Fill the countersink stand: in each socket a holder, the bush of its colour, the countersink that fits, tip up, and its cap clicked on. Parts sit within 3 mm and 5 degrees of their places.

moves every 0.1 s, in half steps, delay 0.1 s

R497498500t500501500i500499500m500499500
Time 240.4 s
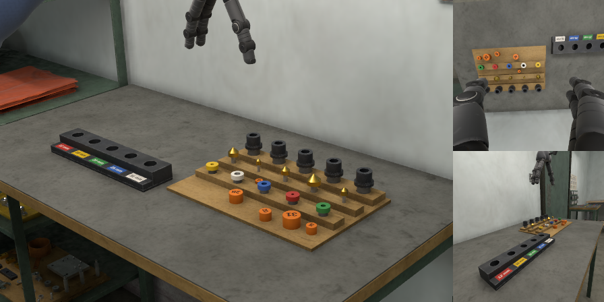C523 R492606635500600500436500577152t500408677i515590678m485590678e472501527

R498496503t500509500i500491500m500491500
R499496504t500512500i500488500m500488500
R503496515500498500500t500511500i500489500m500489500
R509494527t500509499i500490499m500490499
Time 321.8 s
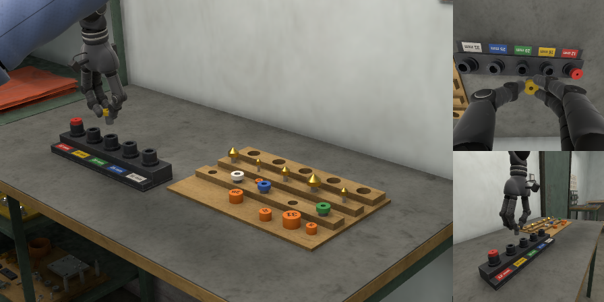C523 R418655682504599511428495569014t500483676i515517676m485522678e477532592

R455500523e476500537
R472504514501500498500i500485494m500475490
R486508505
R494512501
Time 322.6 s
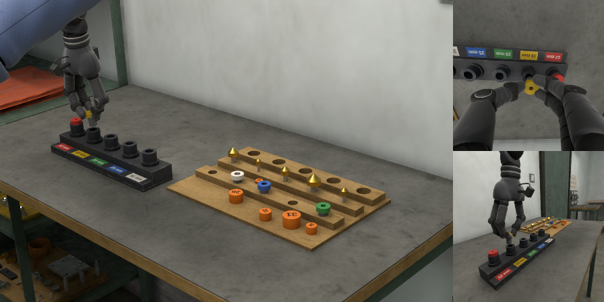C523 R408659687504599513428494569014t500483676i515517676m485522678e472533602

hold
R497498500
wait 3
R496498499502500497500
R497500498504500495500
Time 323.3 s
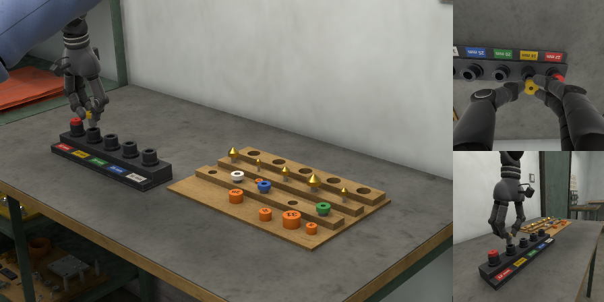C523 R408659687504599513428494569014t500483676i515517676m485522678e472533602

R497502498505500494500
R497502498505500494500
R497502498
R497500498501500498500
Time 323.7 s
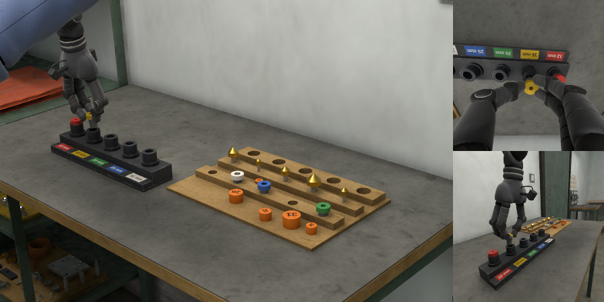C523 R408660687508598516427495568014t500483676i515517676m485522678e471533602

hold
Rm500474488
hold
hold
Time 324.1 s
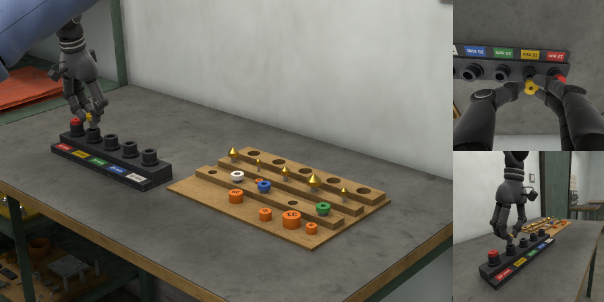C523 R408660686509598516427495568014t500483676i515517676m485522678e471533602

R497500500
R497504500
R497506500
R497504500
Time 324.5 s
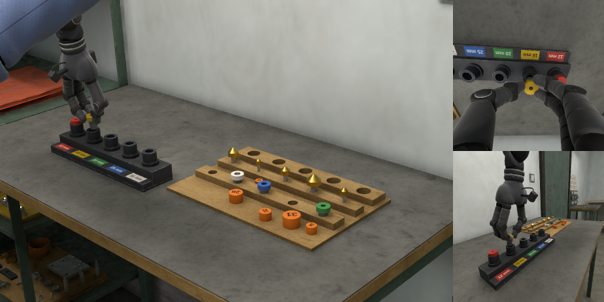C523 R408661686509598516427495568014t500483676i515517676m485522677e471533603

R494502498
R492502497
R494502495
R494502495
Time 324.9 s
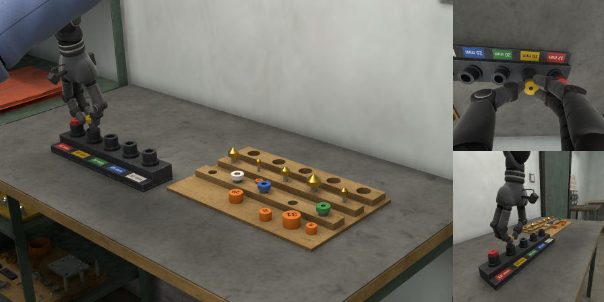C523 R408662686509598517427495568014t500483676i515517676m485522677e471534603

R497504500498500503500
R499504504495500506500
R500502503495500506500
R499498502
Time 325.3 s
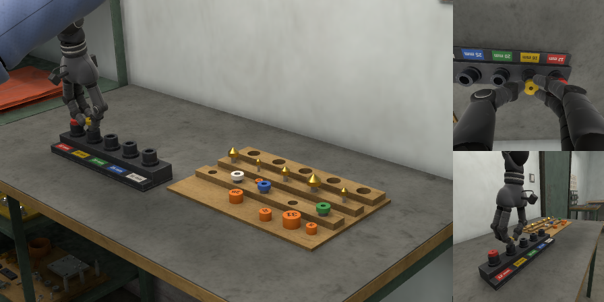C523 R408663686506599514428494569014t500483676i515517676m485522677e472535603

hold
hold
R499502504495500504500
R502506507492500507500
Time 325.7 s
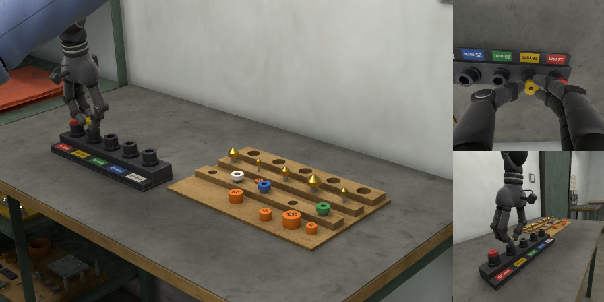C523 R408663686505599514427494569014t500483676i515517676m485522677e473536603

R504510505492500507500i500486495
R500512503494500505500
R499510502e503510502
R497508500e502506501
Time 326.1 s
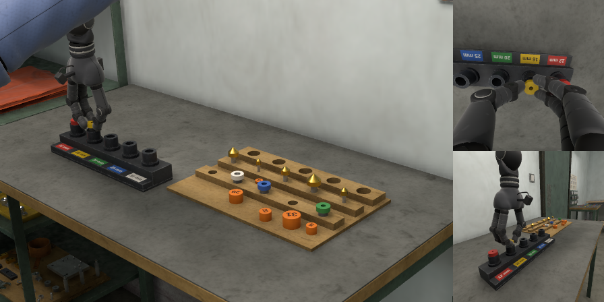C523 R409666687500600508428495569014t500483676i515517676m485522677e474539604

Re503504500
R497500500
hold
hold
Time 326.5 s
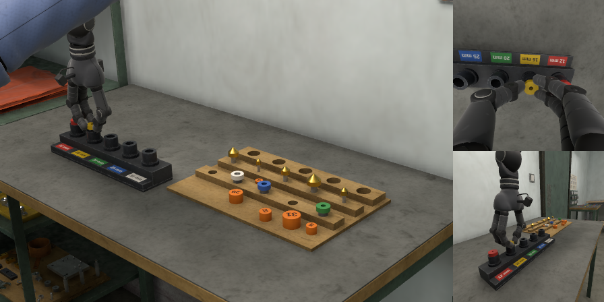C523 R409666687500600508428495569014t500483676i515517676m485522677e473539604

Rt500519491i500489496m500480492
R497498500t500507498i500496499m500493498
Rt500499500i500501500m500501500
R497496500t500498500i500502500m500502500
R497492500t500498499i500504500m500503500
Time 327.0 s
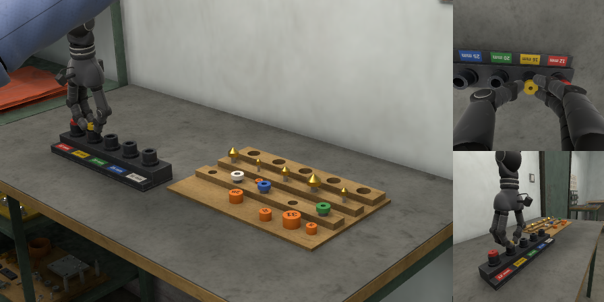C523 R409666687500600508428495569018t500480677i515518677m485524678e473539604

R498486499t500497499i500504500m500503500
R498474499t500486500i500513501m500511500
R500466497m500509500
R509470492t500490501i500509501m500504500
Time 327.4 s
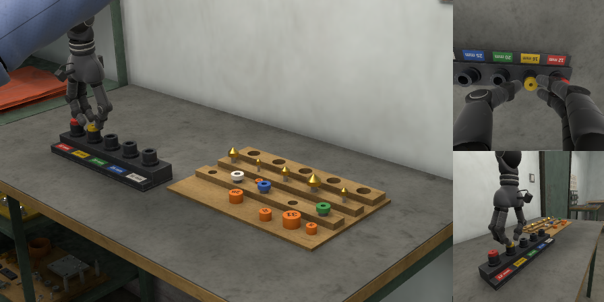C523 R409663687500600508428495569033t500472676i515526677m485531678e473538603

R519480485e512488471
R538490471e524494455
R553494460e536500440
R569498447499500502500e544504423
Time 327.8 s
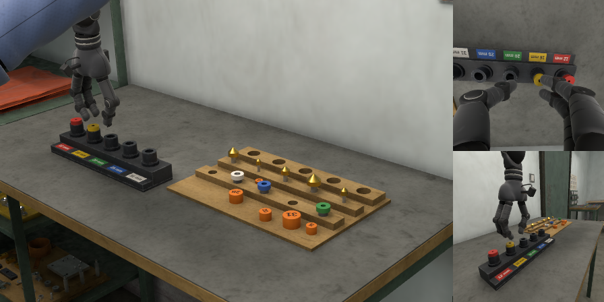C523 R415659682500600508428495569043t500466677i515532678m485532678e476535597

R579498440
R584498436
R583498438e541508408
R584498436e536506407
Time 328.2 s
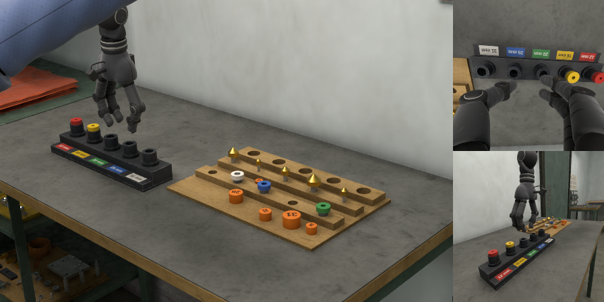C523 R432659669499600508428494569043t500466677i515532678m485532678e485536579

R584498436497500500500e531508408
R586498435e528512408
R586498435e524512407
R584496436e521510407
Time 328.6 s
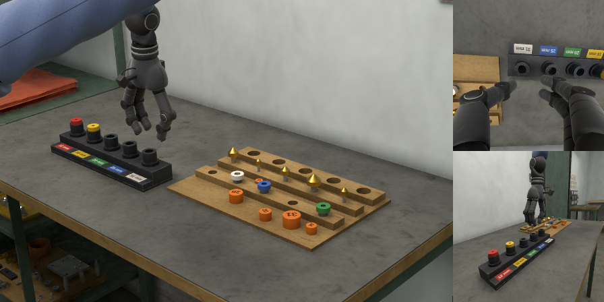C523 R451659656498600507428494569043t500466677i515532678m485532678e492537558

R586498435498502499500e517512409
R584498436e513514414
R584496436497500500500e511514417
R584496436e508514418
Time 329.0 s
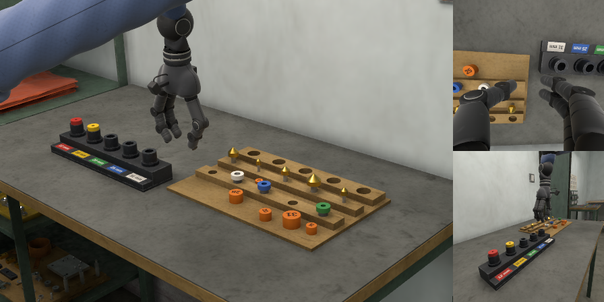C523 R469660641498600507428494569043t500466677i515532678m485532678e496539538

R584496436e504516422
R583498435e502518426
R584496436e501516430
R586498435498500499500e499516436
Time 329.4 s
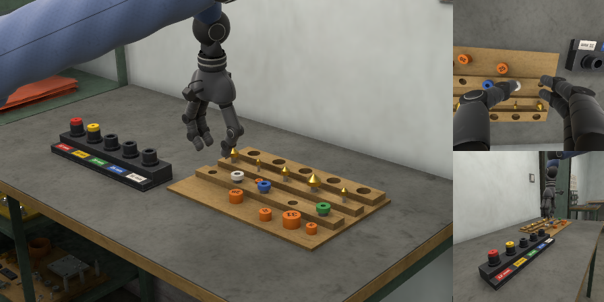C523 R488659628497600506428494569043t500466677i515532678m485532678e496542521

R586498435e498518440
R586498435e497518442
R583496438498502499500e496516449
R586496435e495516454
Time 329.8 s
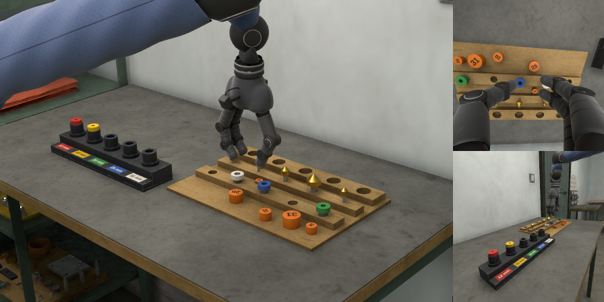C523 R507659614497600506428493569043t500466677i515532678m485532678e496545506

R584496436e495514458
R586496435498500499500
R584496436
R575498442496500499500
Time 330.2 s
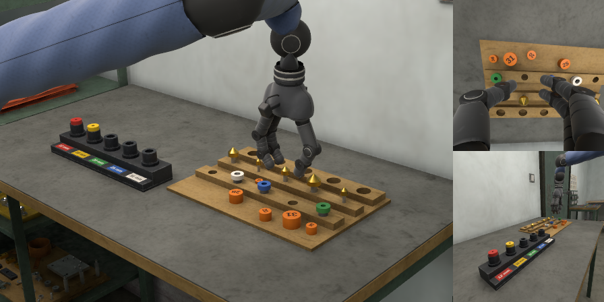C523 R525659600496600505428493569043t500466677i515532678m485532678e494548496

R566498450e499506489
R552504462e500506493
R535514471e502510494
R518526486e506516499
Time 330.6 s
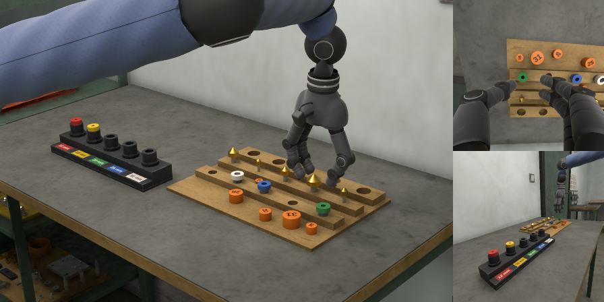C523 R539661590495600504428494569043t500466677i515532678m485532678e494550492

R508536493e508520503
R500536500e508520506
R497532500e506516505
R497518500e504514501
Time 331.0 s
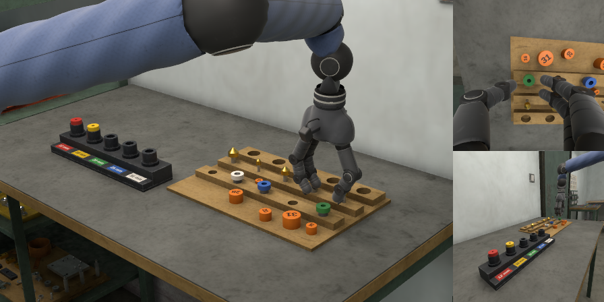C523 R541669588496600504428494569043t500466677i515532678m485532678e495553492

R497506500e503510500
hold
hold
hold
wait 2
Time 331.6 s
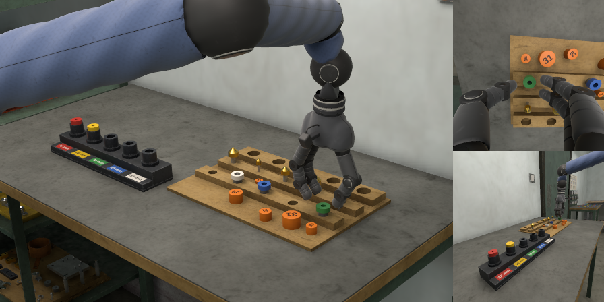C523 R541671588496600504428495569043t500466677i515532678m485532678e495554492

hold
R496496502
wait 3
R497502500t500505500i500496501m500496501
R497510500
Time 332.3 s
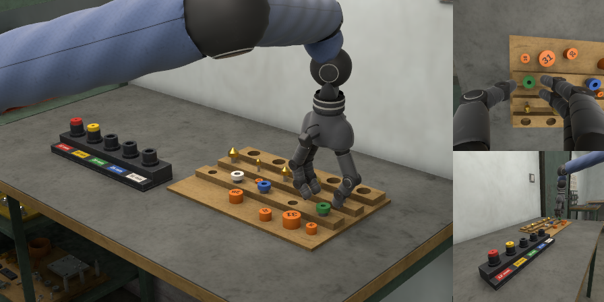C523 R541671589496600504428495569043t500466677i515532678m485532678e495554492

R497516500t500505500i500495500m500496500
R497518500t500505500i500494500m500494500
R497514500t500505500i500494500m500494500
R497510500t500505500i500494500
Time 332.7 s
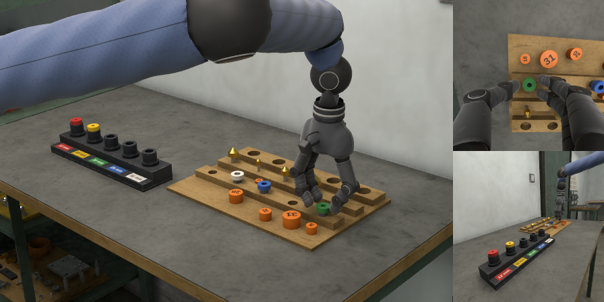C523 R541675589496600504428495569031t500473677i515526678m485527678e496556493

R497506500t500505500i500494500m500494500
Rt500505500i500494500m500494500
Rt500505500i500494500m500494500
Rt500501499i500499499m500498499
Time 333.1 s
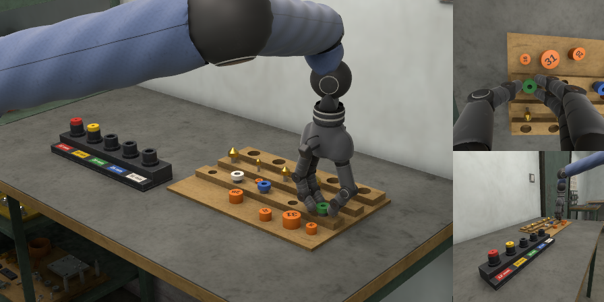C523 R541676589496600504428495569020t500477677i515520679m485521679e496557493

Rt500512495i500492496m500491496
R497498500t500522490i500484493m500482493
Rt500530486i500478491m500476490
R497490500
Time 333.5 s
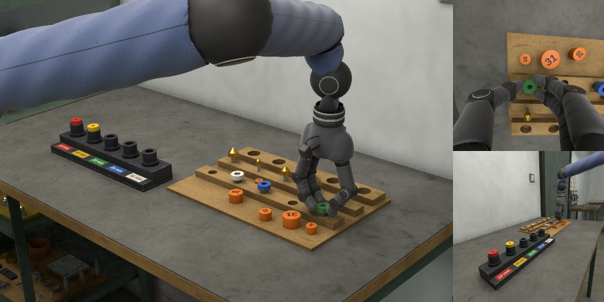C523 R541676589496600504428495570016t500480676i515517677m485520678e496557493

R496482502m500476490
R493464502i500482493
R489446504i500483493e494480498
R477430513e492470501
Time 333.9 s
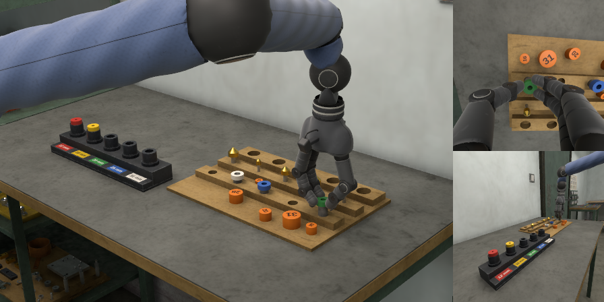C523 R540672589496600504428495570014t500481676i515515677m485520678e496556492

R465424523e492470504
R446430537501500498500e493472510
R432444549e496476515
R420466557e502484524
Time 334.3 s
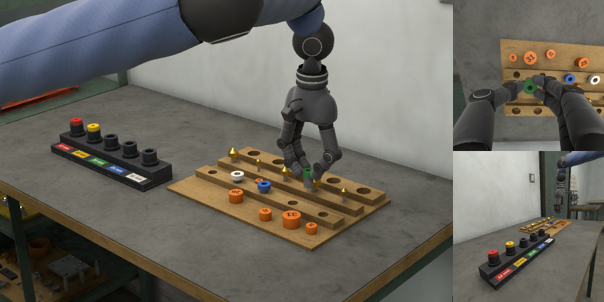C523 R532658595498600505428495569014t500481676i515515677m485520678e494549492

R411484563503500500500m500475489e504488531
R408494563e504490534
R407496565503500500500e506494538
R407498565e509496545
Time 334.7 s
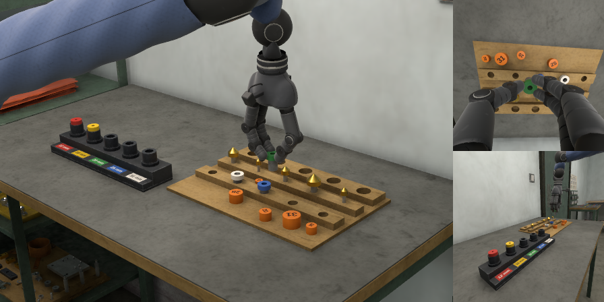C523 R514655608499600506428495570014t500481676i515515677m485520678e494544498

R404498565503500500500e508492549
R406496566e507490550
R406496564503498500500e506492555
R407496565503498500500e505492559
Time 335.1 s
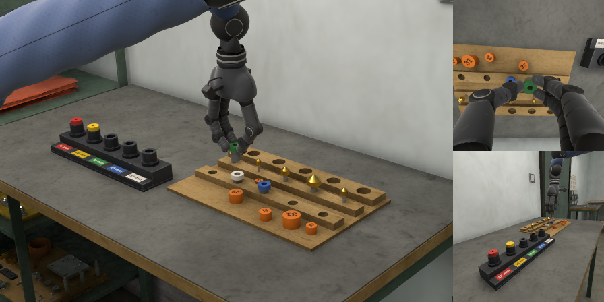C523 R495655622500600507428495570014t500481676i515515677m485520678e495541510

R407496565503500500500e503490565
R407496565503500500500e502490570
R408496563503500500500e499490573
R407498565503500500500e497490576
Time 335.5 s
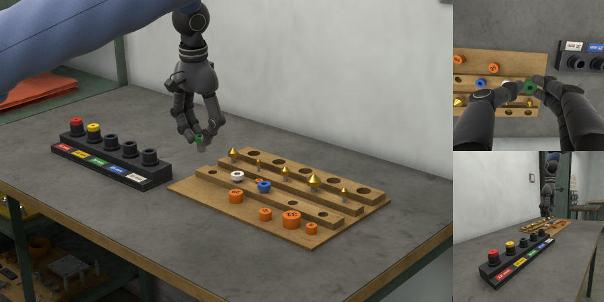C523 R476655635501600508428495569014t500481676i515515677m485520678e495538525

R406498564503500500500e495492579
R407498565503500500500e491492584
R407496565504498498500e487492586
R408498563e484494586
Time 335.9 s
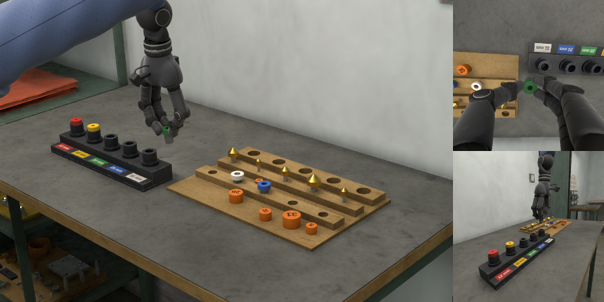C523 R457655649503600509428495569014t500481676i515515677m485520678e493534544

R406496564503500500500e479494590
R408496563503500500500e476494590
R408496563e472494592
R414498560503500500500e471496586
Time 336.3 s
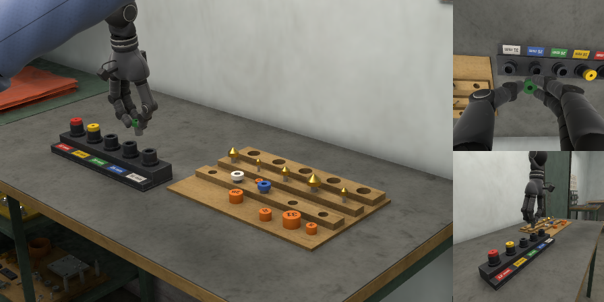C523 R438655663504599511428495569014t500481676i515515677m485520678e488532565

R421498553e471500576
R440498539503500500500e477502556
R456500527
R475504516t500526487i500484493m500474488
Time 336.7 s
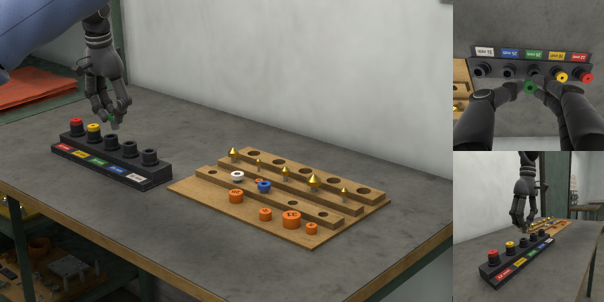C523 R423655673505599512428495569014t500481676i515515677m485520678e481530582

R487508507
R495512504
R496512502
R497506500
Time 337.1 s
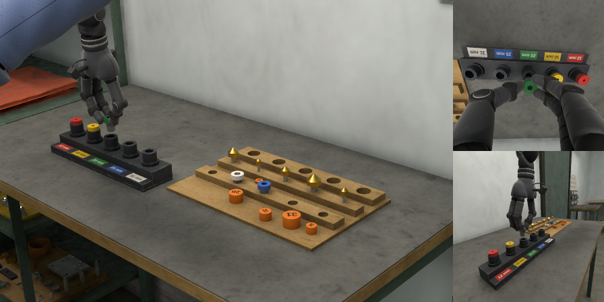C523 R421658675504599512428494569014t500481676i515515677m485520678e480532586

R497500500
hold
hold
R497498500
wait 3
R496502499
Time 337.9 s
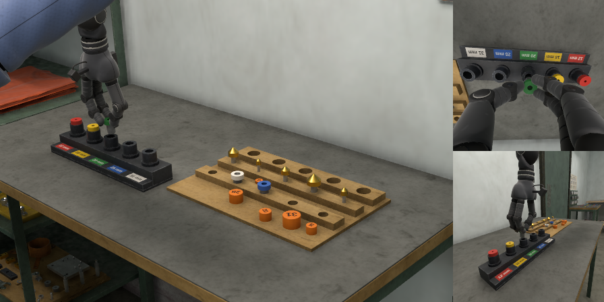C523 R421658675504599513428494569014t500481676i515515677m485520678e480533586

R496508499
R496510499
R496506499
R494504498i500485494
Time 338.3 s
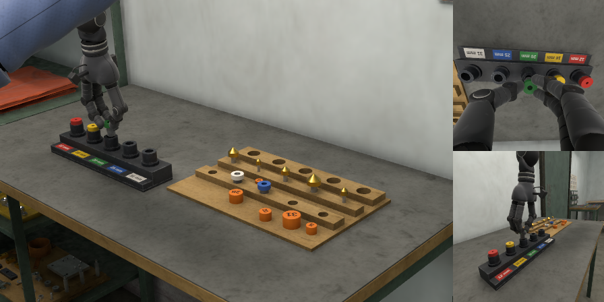C523 R421660675504599513428494569014t500481676i515515677m485520678e481534587

R492502497
R494502495
R494504495
R496504499497500500500
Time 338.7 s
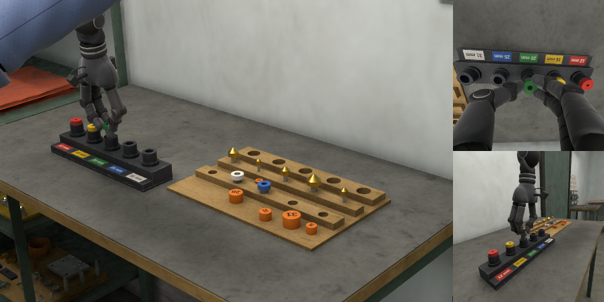C523 R420661674504599513428494569014t500481676i515515677m485520678e481534587

R498502503495500504500
R500500503
R499498502
hold
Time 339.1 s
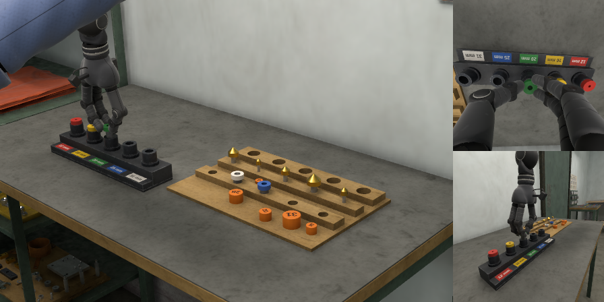C523 R421662674503599510428495569014t500481675i515515677m485520678e481535588

hold
R500502503498500503500
R502506504494500505500
R502512504494498505500e504512505
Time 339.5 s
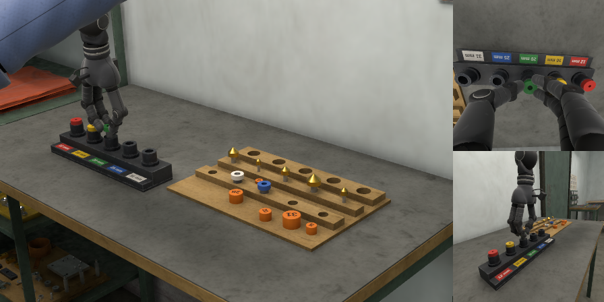C523 R421663674501600509428494569014t500481675i515515677m485520678e481536588

R499514504496498505500
R497512500
R498510499
hold
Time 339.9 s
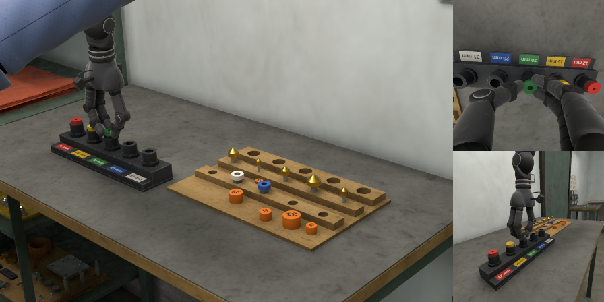C523 R421666675498600507428494569014t500481675i515515677m485520678e482538589

R497500500
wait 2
Rt500514495i500492498m500486495
R497498500t500499500i500499500m500499500
R497496500t500498500i500501500m500501500
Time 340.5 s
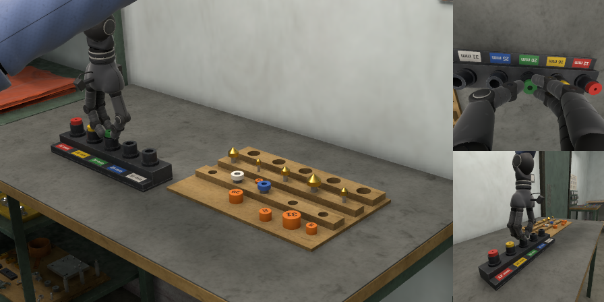C523 R421666675498600507428494569015t500480676i515515677m485521678e482539589

R497494500t500498500i500503500m500503500
R497492500t500498500i500504500m500503500
R497486500t500493499i500512500m500507499
R498474499t500489500i500515501m500509500
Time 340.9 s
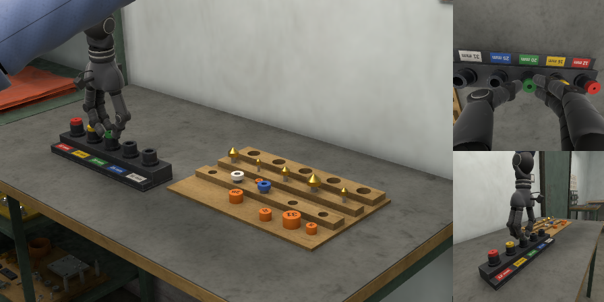C523 R421665675498600507427494569021t500477676i515518677m485524678e482538589

R500466497
R509470492
R521480486e506488472
R540490475
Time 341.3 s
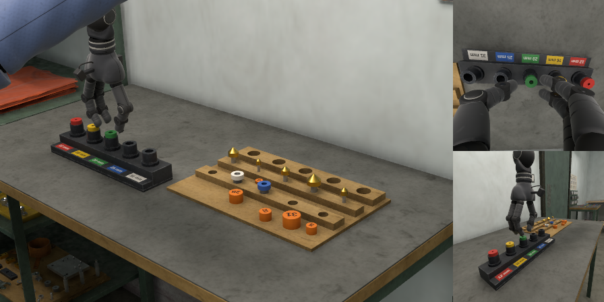C523 R423660673498600507427494569042t500467676i515531678m485532678e482536586

R556496463
R573498450497502500500
R584498446e531506418
R590498443e530504409
